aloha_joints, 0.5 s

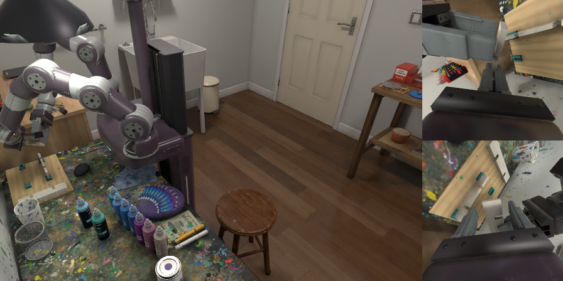R joints 34 9 39 120 83 47 -84, 374 -207 151, 45 57 -69, 28 64 72, 67. L joints -31 46 9 88 79 43 -62, 439 -216 158, -6 -75 -66, 46 56 -69, 8. Torso joints 652. Base. Camera 323 1054 829, -46 -69 -56, -83 55 0
[-0.544, 0.800, 0.156, 1.530, 1.384, 0.754, -1.086, 0.09, 0.598, 0.158, 0.681, 2.092, 1.441, 0.823, -1.463, 0.72, 0.652, 0.000, 0.000, 0.000]

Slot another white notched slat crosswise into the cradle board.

[-0.565, 0.823, 0.133, 1.488, 1.174, 0.673, -1.130, 0.00, 0.480, 0.065, 0.665, 2.166, 1.361, 0.579, -1.449, 0.66, 0.652, 0.000, 0.000, 0.000]
